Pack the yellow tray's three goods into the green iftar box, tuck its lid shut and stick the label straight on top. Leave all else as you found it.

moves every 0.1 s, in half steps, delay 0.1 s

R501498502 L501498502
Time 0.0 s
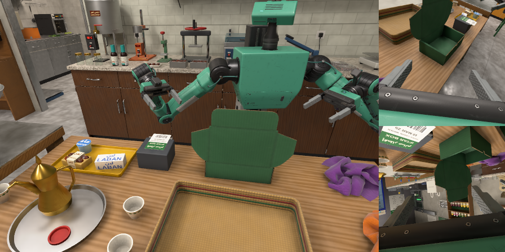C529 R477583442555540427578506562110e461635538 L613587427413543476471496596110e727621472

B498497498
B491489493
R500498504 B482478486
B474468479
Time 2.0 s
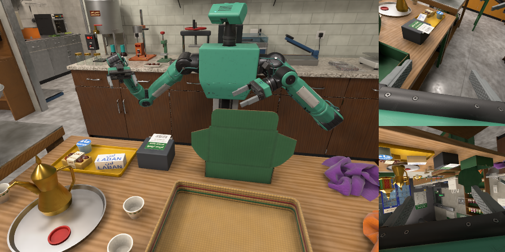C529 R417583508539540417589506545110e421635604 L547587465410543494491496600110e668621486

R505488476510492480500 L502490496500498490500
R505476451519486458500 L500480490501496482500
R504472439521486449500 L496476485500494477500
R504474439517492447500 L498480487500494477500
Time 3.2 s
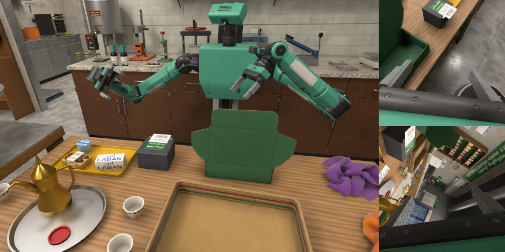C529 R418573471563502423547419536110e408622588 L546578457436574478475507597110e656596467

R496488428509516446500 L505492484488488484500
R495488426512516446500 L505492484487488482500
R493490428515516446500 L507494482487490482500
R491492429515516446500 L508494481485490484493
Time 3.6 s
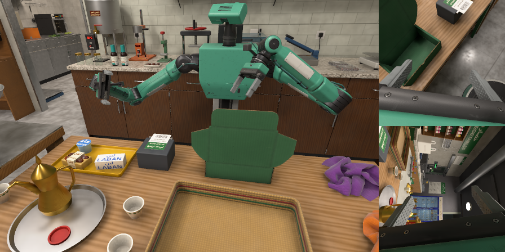C529 R416571453549484414510403523110e407622580 L547577452450579465468521592110e651586462

R490496430513516448500 L508496481484490485500
R490498430512514446490 L508498481484492485460
R489500433513512445500 L510498480483492488460
R491502434515512446474 L514498479482492486460e506470498
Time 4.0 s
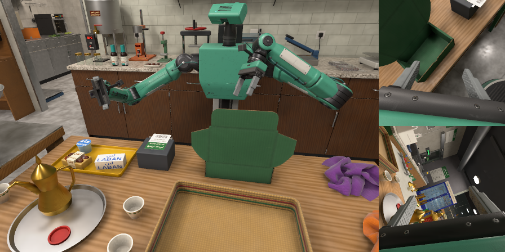C529 R414571439535477409477404515100e406620575 L549577448460579454466534588071e649582461

R493504438515510446500 L516498478482494486467e507470500
R494508439515508444500 L517496480482496486500
R495514441516506445500 L517498480480496487500
R498518444516504445500 L519498478480496487500
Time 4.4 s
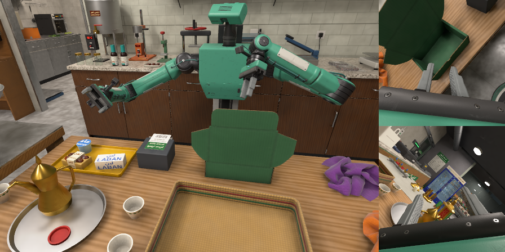C529 R411573426519477404441420508074e402612569 L551576443471576442466549580030e650577461

R501520449517502447500 L523498478480498487500
R503522455518500451500 L523498478482498489500
R502514473511500469500 L516498488488498491500
L506498498
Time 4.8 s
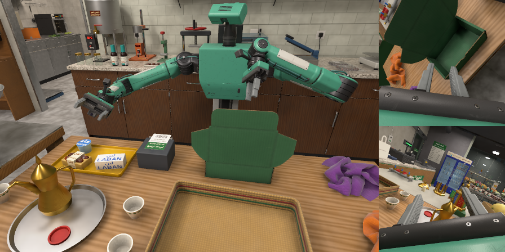C529 R410578415510484402416446501074e399600561 L556577438478569431470562572030e652574462

R501500502502500499500
hold
hold
hold
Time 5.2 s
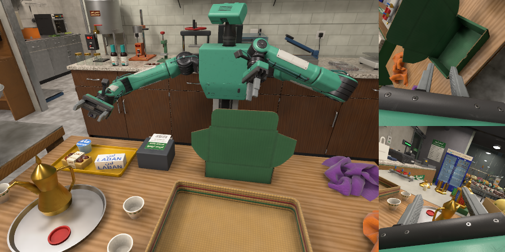C529 R410579415509485402414448500074e398598561 L556576438479569431470563572030e652574461

hold
R505496504 L504498502
R505494504
hold
R502494503
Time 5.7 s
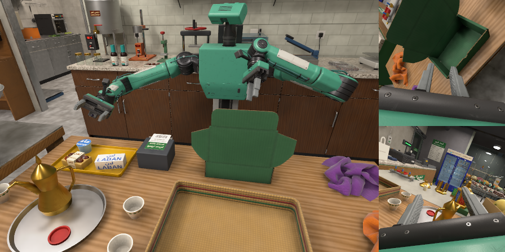C529 R411578415509485402415448500074e398598561 L556576438479569431470563572030e652574462

hold
L502498503
R502502496504500492500 L507498500496502498500
R500516480512500473500 L517498490490502493500
R494526469519502456500 L529498478484502489500
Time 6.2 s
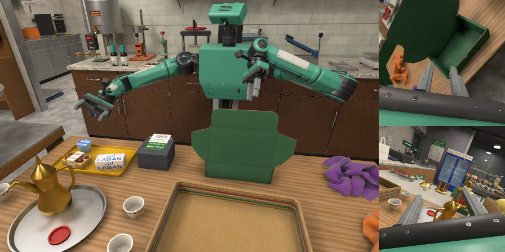C529 R410579414509485401413450500074e398597561 L556576438479569430471564571030e652574462

R484528472521506449500 L535498476482502486500
R474524482523510448500 L538496477482504483500
R467522493523514450500 L542494479484508482500
R466520498522520453500 L546494478490510483500
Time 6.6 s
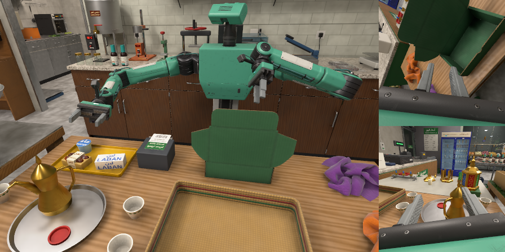C529 R406585408500500400401489500074e396582556 L563576432485561422481576563030e661572465

R467522503523526455500 L550496477492512483500
R470524507525530456500 L553494477495514484500
R477528512525532461500 L554492482501514484500
R482534516528532464500 L554488485505514486500
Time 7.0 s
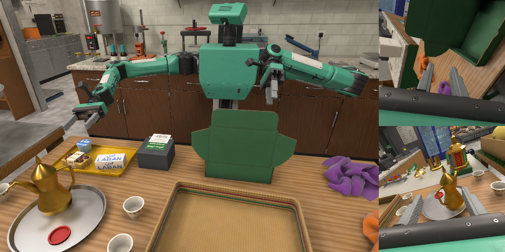C529 R399590409485517402403517517074e395574555 L573575427485559420495580560030e669572470

R485538516532534466500 L554488485507514490500
R489538516535534466500e510472467 L552486486510512493500e527498519
R490536517533534467500e512474463 L552484489512512493500e540488530
R490532517533534467500 L553482490514510495500
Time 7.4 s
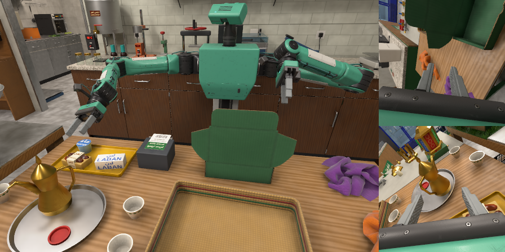C529 R395599413469546417420534550074e397567549 L585573423482565426509576565030e681570479

R490530520533536467500 L554480492515508496500
R490526517531538469500 L552482493518506497500
R489520516530540470500 L551480491522504496500
R489516516528540471500 L549478495522504496500
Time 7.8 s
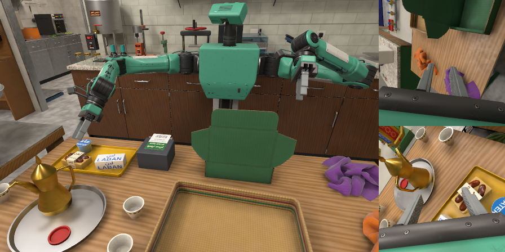C529 R392606416463572441446536577074e400564540 L596569421480574436515567573030e687567484

R491514514527542472500 L546478498522502496500
R491512512526544475500e535484433 L544478499522500496500
R493512510526546478500 L540480500523500498500
R493510508527546482500 L538480501522500496500
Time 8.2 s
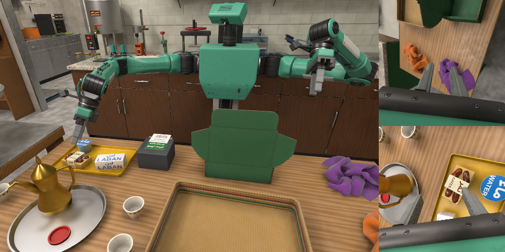C529 R390609419464588469481526595074e407561527 L606565420481585450518553583030e687565485

R495512506526548485500 L536480501519498496500
R495512506526550491500 L533482500518498497500
R495512506525550496500 L530484500516498498500
R495510506523542500500 L524486502513498498500
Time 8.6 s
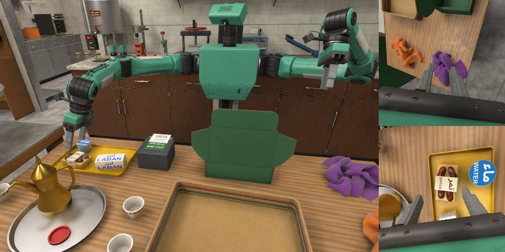C529 R388612420467595499518507598074e419562511 L613561420484591463518540590030e686562484

R498504504511524502500
L504496502
hold
hold
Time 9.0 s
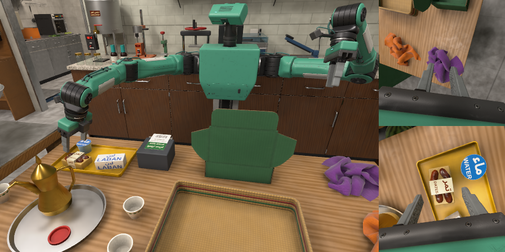C529 R388613420468594511533500594074e424562506 L615560420485593467518536592030e686561484

hold
R501500502
R500500503 L498500501
R500500503
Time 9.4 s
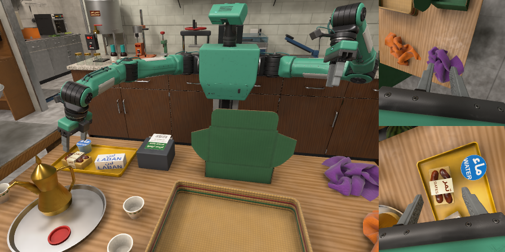C529 R388613420467594511533500594074e424562506 L615560420485593467518536592030e686561484

hold
hold
hold
R492524503
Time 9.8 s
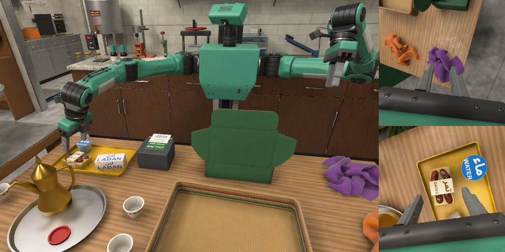C529 R388613420467594511533500594074e424562506 L615560420485593467518536592030e685561484

R485550504
R487560502 L498498501
R496550501e510520490
R502538503
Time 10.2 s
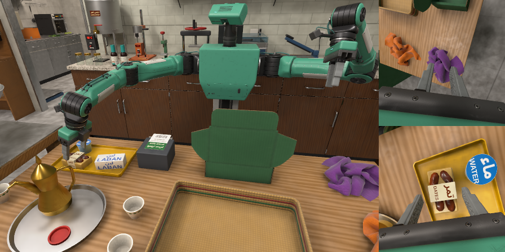C529 R385623420468594511533500594074e424567505 L615560419485593467518536592030e685561484

R502526503500500500496
R501518504
R501508502500500500496
R500500503500500500496
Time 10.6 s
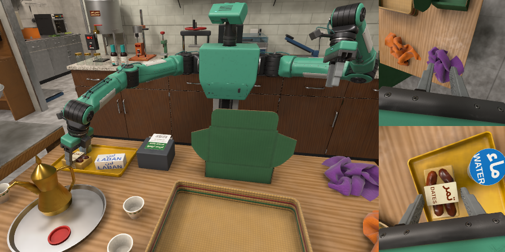C529 R385629420467594511533500594068e424569505 L615560419485593467518536592030e686561484

R500496503500500500496
R501496504500500500496
R502498503500500500496
R501498502500500500496
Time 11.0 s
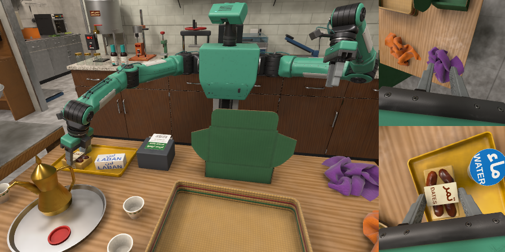C529 R385629420467594512533500594060e424569505 L615560420485593467518536592030e686561484

R501498502500500500496
R501498504500500500496
R501498504500500500496
hold
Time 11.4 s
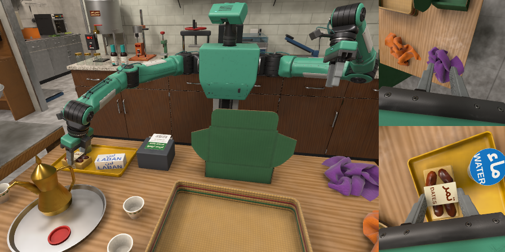C529 R385629420468594512533500594055e425569504 L615560419485593467518536592030e686561484

R501492502498500501496
R505466504
R512438506499498498500
R536424518499486498506
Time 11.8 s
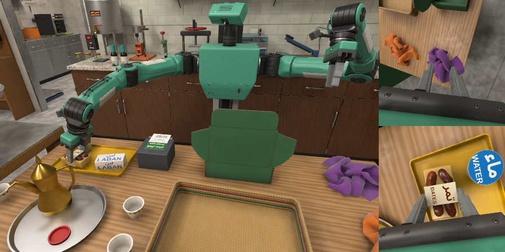C529 R386625420467594511533500594054e424568505 L615560419485593467518536592030e686561484

R563426530500474500500
R580440540501466502500e455468557
R591454541500464500500e463472551
R597466539502464499500e475480536
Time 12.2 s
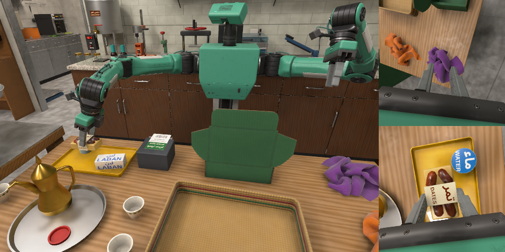C529 R402610427465594502510501599054e413559519 L615560420485593467518536592030e686561484

R602472538502462499500e482488526
R604474534500462500500e489490516
R607478532500462500500e494488512
R609482528502464499500
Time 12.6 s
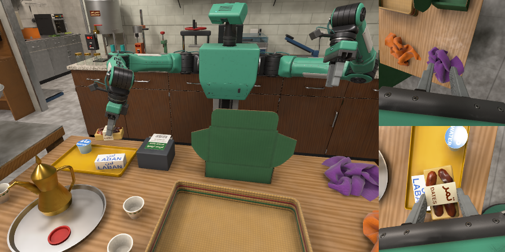C529 R421605433466594494486501599054e410557524 L615560420485593467518536592030e686561484

R610484522502464499500
R610488517501462502500
R613490510500462500500e521492472
R614494504500462500500e528488464
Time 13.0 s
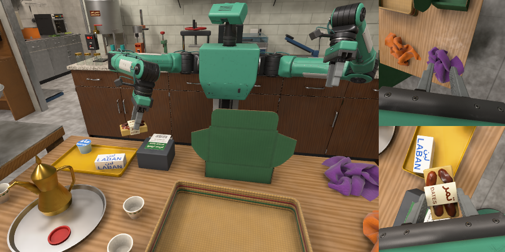C529 R444602437468594486459500591054e410555523 L615560420485593467518536592030e685561484

R613494497500462500500e533490457
R611494491500464500500e540496450
R612496486502464499500e544494449
R612498478500462500500
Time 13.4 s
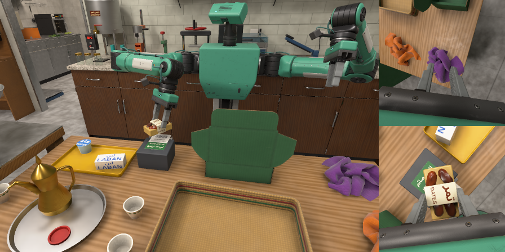C529 R471602435474594477433500575054e419553512 L615560420485593467518536592030e686561484

R609498472500462500500
R606498468499464498500
R605498466499464498500e565496446
R603498460500464500500
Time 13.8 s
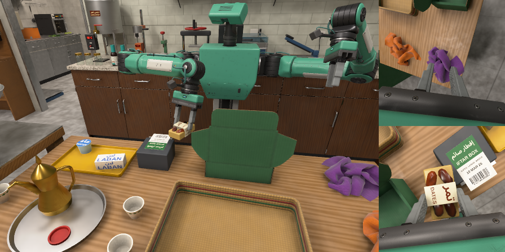C529 R492602429481594472418500557054e428553503 L615560419485593467518536592030e685561484

R603498457498462501500
R602504456497462500500
R596508455499464498500e572512456
R581518461499472498500e565512463
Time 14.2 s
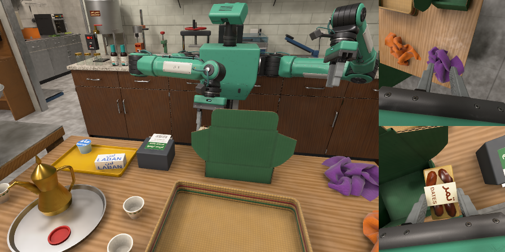C529 R514603419489594468405500532054e443553493 L615560419485593467518536592030e685561484

R560522470499480498500
R531516484498488501500
hold
R497498502499500498500
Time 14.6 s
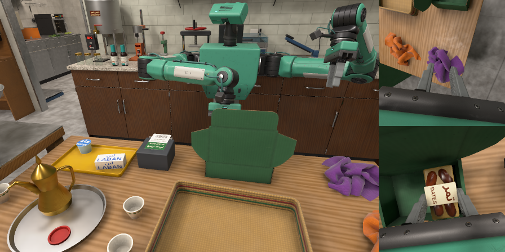C529 R525607413493594466402499519054e454555487 L615560419485593467518536592030e686561484

hold
R498504504
R501530502
R504560502
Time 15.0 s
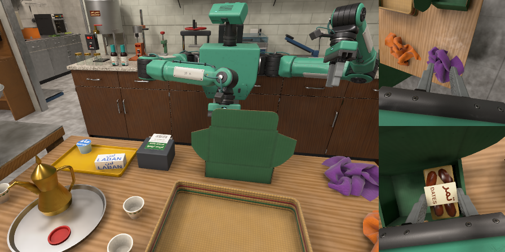C529 R525609413494594466402500519054e454557487 L615560420485593467518536592030e686561484

R501572502
R500570503e502534496
R497556502
R500542503
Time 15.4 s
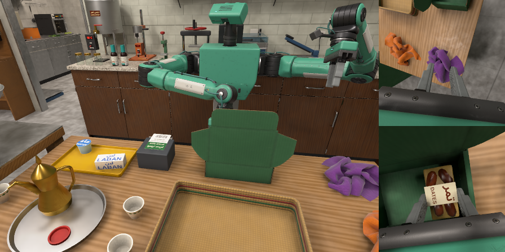C529 R526623413493594466402500519054e454563486 L615560419485593467518536592030e686561484

R500528503
R498518501500500500510
R498506501500500500505
R498502504
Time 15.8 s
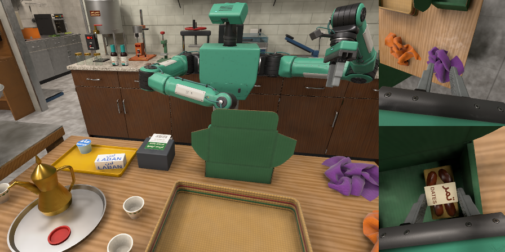C529 R526629413493594466402500519059e454567485 L615560419485593467518536592030e686561484

R498500504
hold
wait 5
R497498502
hold
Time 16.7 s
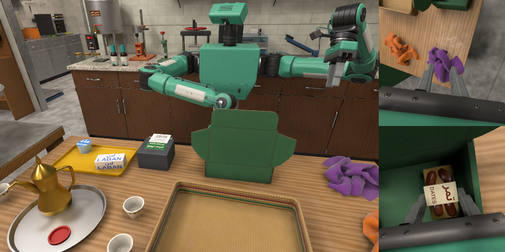C529 R526629413493594466402500519059e454567486 L615560419485593467518536592030e686561484

hold
hold
R498460504
R498422504e500462503
R496398505e501446504
